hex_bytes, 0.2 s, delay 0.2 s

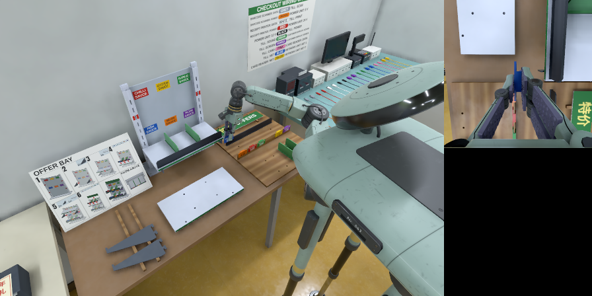R -2 791 975, -20 97 -15, -58 1 81, 10. Base. Camera 983, -3 66 75, 100 5 0

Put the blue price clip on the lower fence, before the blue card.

AA98127CA808803802FFE800800800
